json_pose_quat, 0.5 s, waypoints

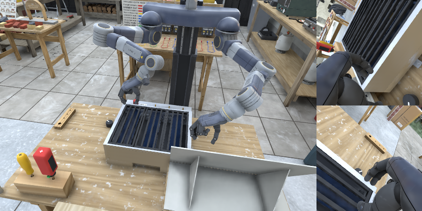R 456 -239 179, 0 0 -100, 10 -99 0, 40, tips 15 19 125, 24 74 125, 6 74 125, -10 40 66, -21 39 59. L 632 115 172, 27 -6 -96, 21 98 0, 57, tips 15 -9 124, 24 -80 125, 6 -81 125, -10 -40 66, -21 -39 59. Base. Camera 1216 -5 761, -79 -10 -61, -15 99 4
{"right": {"position": [0.456, -0.239, 0.179], "rotation": [0.000, 0.999, 0.052, 0.000], "gripper": 0.040, "thumb": [0.015, 0.019, 0.125], "index": [0.024, 0.074, 0.125], "middle": [0.006, 0.074, 0.125], "ring": [-0.010, 0.040, 0.066], "little": [-0.021, 0.039, 0.059]}, "left": {"position": [0.632, 0.115, 0.172], "rotation": [0.137, 0.106, 0.985, -0.017], "gripper": 0.057, "thumb": [0.015, -0.009, 0.124], "index": [0.024, -0.080, 0.125], "middle": [0.006, -0.081, 0.125], "ring": [-0.010, -0.040, 0.066], "little": [-0.021, -0.039, 0.059]}, "base": [0.000, 0.000, 0.000]}

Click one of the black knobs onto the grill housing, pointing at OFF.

{"right": {"rotation": [0.001, 0.999, 0.052, -0.001], "thumb": [0.015, 0.019, 0.124], "index": [0.024, 0.075, 0.125], "ring": [-0.010, 0.040, 0.065]}, "left": {"position": [0.654, 0.141, 0.088], "rotation": [0.122, -0.027, 0.992, 0.004], "gripper": 0.048, "thumb": [0.015, -0.014, 0.124], "middle": [0.006, -0.079, 0.125]}}
